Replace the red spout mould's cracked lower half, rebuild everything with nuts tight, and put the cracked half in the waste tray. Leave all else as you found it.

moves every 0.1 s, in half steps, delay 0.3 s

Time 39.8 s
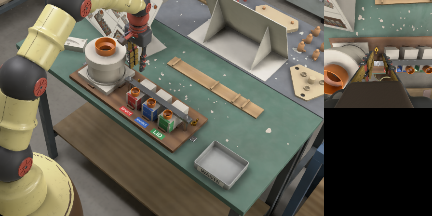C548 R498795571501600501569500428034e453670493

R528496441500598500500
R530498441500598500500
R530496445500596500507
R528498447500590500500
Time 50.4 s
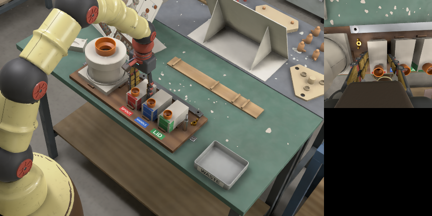C548 R502811556501600500576499435056e457672490

hold
hold
hold
R500488498
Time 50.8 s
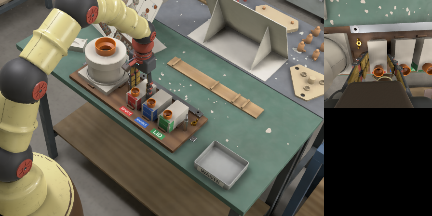C548 R502811556501600500576499435055e457672490

R500476498
R500458498
R500444496
R505432494
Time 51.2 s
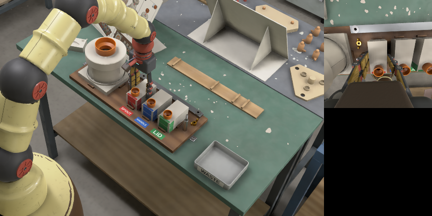C548 R502809556501600500576499435055e457671489

R515432490
R542456478
R570480469
R587494461
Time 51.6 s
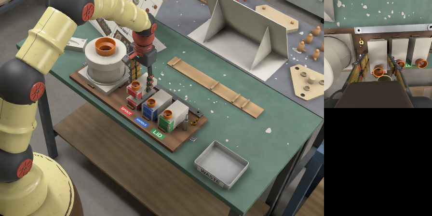C548 R502798555501600500576499435055e455665484

R589496459
R583498460
R570500465
R545508477
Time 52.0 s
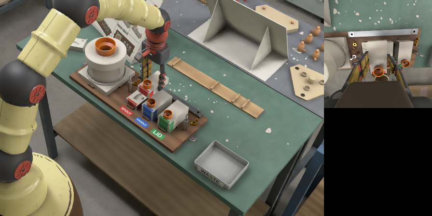C548 R517795549500600500576500435055e463667481

R519516488
R504512496
hold
R498494496502500500500
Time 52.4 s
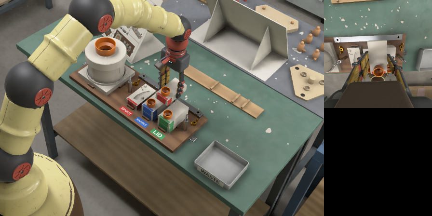C548 R530797543500600500576500435055e468670480

hold
R500496496
R500498498
R500504498
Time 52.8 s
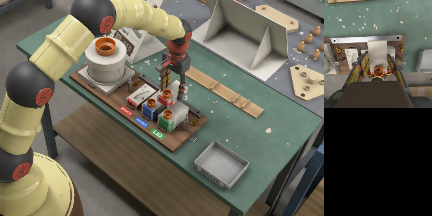C548 R530798543500600500576500435055e469670480

R500512498
R498516496
R498514496
R498510496
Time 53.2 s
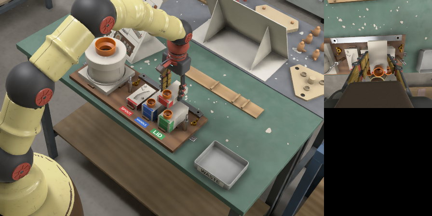C548 R530799543500600500576500435055e469671481

R500508498500500500515
R500502498500500500510
R500498498
hold
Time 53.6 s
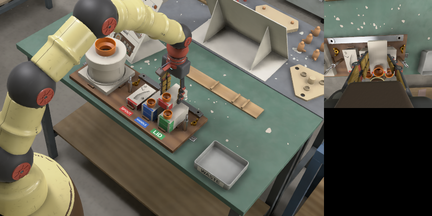C548 R530803543500600500576500435055e470672482

hold
hold
hold
hold
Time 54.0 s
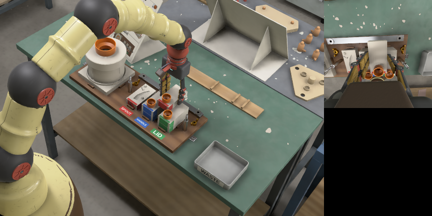C548 R530804543500600500576500435065e470673482

R498484498
R498470498
R494452499
R482444502500500500496
R456458516
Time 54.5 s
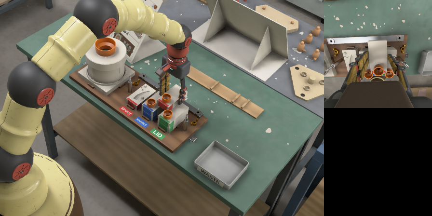C548 R530801543500600500576500434065e469671481

R431482527
R416498533500500500506
R414496537
R418498534
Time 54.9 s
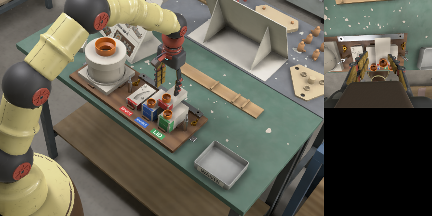C548 R522794546501600500576500435064e463666480

R429500529
R452510515
R477518506
hold
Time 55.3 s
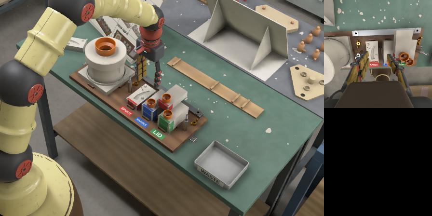C548 R503794555501600500576499435061e455664483

R500502498
hold
hold
hold
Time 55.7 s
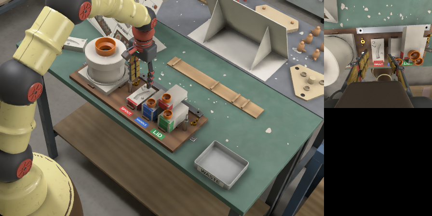C548 R502797556501600500576500435061e454665484

R500512498
R500530498
R498548496
R500556498
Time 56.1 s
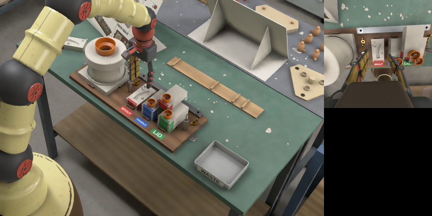C548 R502798556501600501576500435061e454666485

R498558496
R500552496
R498538496500500500500
R498522496500500500484
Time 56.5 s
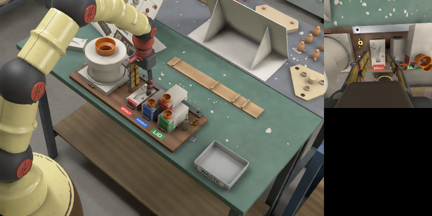C548 R502810556500600500576500435061e457672489

R500508498
hold
hold
hold
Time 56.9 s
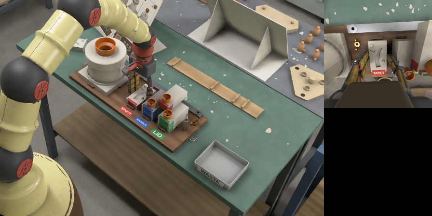C548 R502816556500600500576500435061e459675491

hold
hold
hold
hold
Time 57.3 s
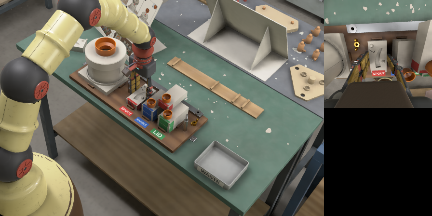C548 R502816556500600500576500435056e459675492

hold
R498494498
R498482498
R500462496
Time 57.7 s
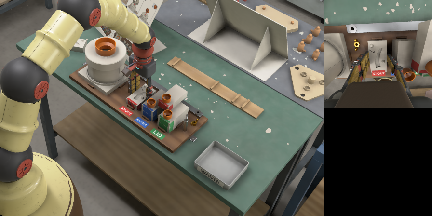C548 R502816556500600500576500435055e459675492

R507430495500504500500
R515406494500510500500
R537402494500524500500
R559412490500538500500
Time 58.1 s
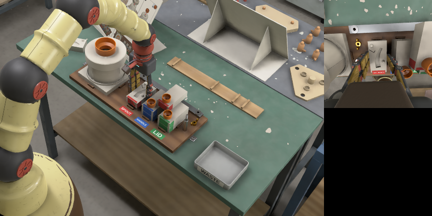C548 R502809555501600500575500434055e457671489

R582434486500550502500
R596450486500558500500
R602466483500564500500
R602470483500566498500
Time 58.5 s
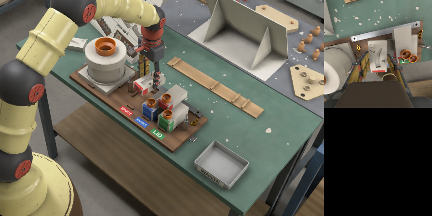C548 R513791554500600501556500417055e459666483

R603482479500566498500
R603492477500566498500
R603508475500566500500
R601520472500564498500
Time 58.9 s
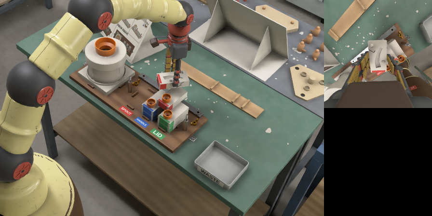C548 R536786550500600500511500401055e470670482

R597534472500560498500
R591540471502558498500
R588548469502558498500
R586552469500556498500
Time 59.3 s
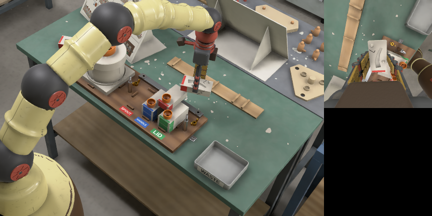C548 R560792544499600500459499409055e483681483

R582552470500552498500
R573548473500548496500
R554532480500534496500
R530520487500522498500
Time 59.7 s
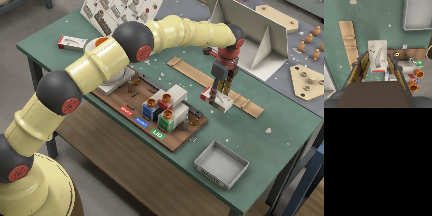C548 R576802539499600500429499430055e495696482

R511504495
R500498498
hold
hold
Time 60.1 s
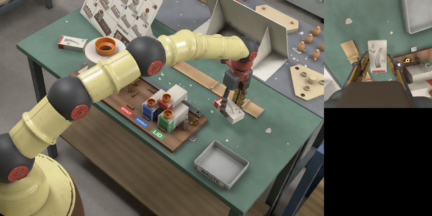C548 R585808536500600500417500444055e501703482

hold
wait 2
R496494500
hold
hold
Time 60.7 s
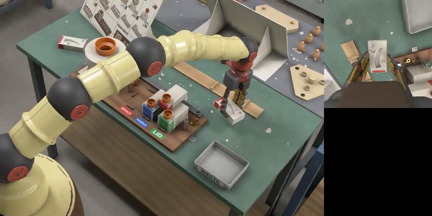C548 R585808536500600500417500444055e501703482

hold
R498508498
R498520498
R496538498
R498546498502500498500
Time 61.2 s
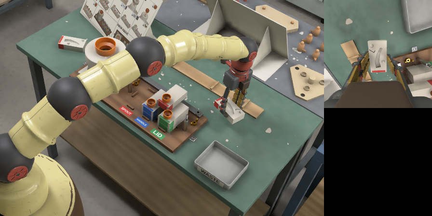C548 R584808536500600500417500444055e501704482

R496540498
R498522498
R498510498
R496510498500500500514
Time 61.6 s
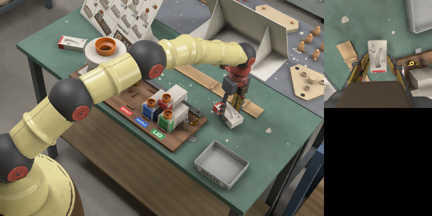C548 R584817536500600501417501444055e502708482

R496506498500500500513
hold
hold
hold
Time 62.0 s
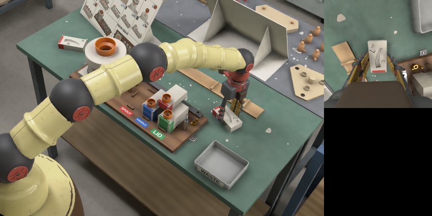C548 R584821536501600501417501444055e502710483

hold
R498496498
hold
hold
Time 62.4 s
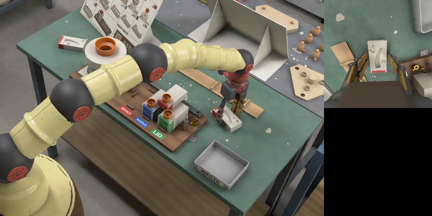C548 R584821536501600501417501444068e502710483

R496480500
R492460503500500500508
R476436518
R454424533500498500500
R434430551498496500500
R423444560498494500500
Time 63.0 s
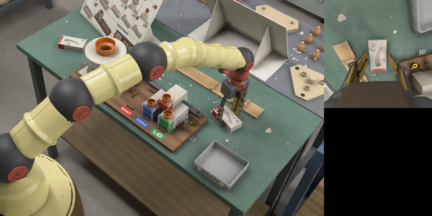C548 R583816537501600501417501444068e500705483

R419456566500494502500
R420454568500494502500
R419454566500494502500
R419452564500494500500
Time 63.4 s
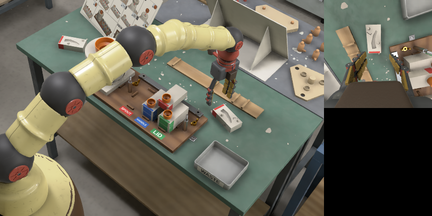C548 R570803549501600500419501441076e490695488

R419452564502494500500
R419454564
R421454564500496502500
R421454564500494502500
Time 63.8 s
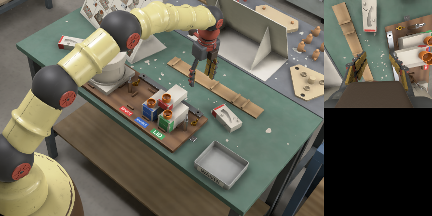C548 R553794564501600500422501438076e480688493

R421452566500494502500
R419454564500494502500
R417456562502494500500
R417458562502494500500
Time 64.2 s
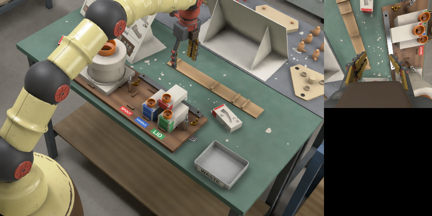C548 R536785578501600500424501435076e471685499

R413462561500492502500
R411472561500490502500
R409482561500490500500
R406488556502488500500
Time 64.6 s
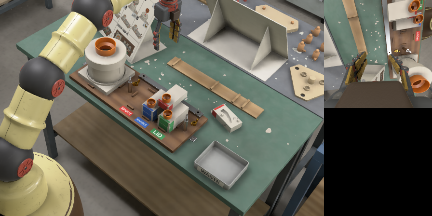C548 R518776593501600500427501432076e462685505

R402496552502486502500
R402502550502484502500
R401514546500484500500
R401522544500482500500
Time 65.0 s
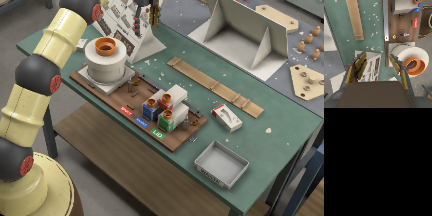C548 R498773606501600500433501426076e453687512

R402532538500482500500
R402538534502480502500
R405544528502480502500
R407550524502480500500
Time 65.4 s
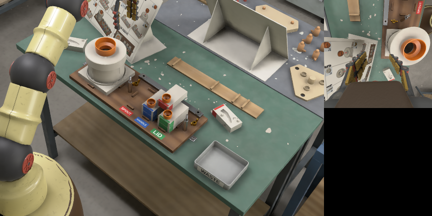C548 R475779618501600499444500417076e443692518

R407554524502480500500
R407554524502478500500
R407556522500478502500
R407554524502478502500
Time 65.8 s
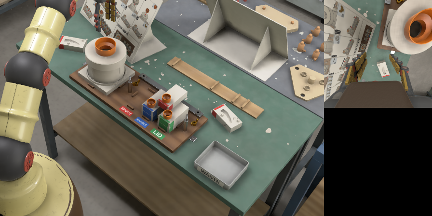C548 R454790625501600500458501409076e434697523

R409554523502480500500
R416550519502482500500
R436538513502486500500
R461524508502490500500
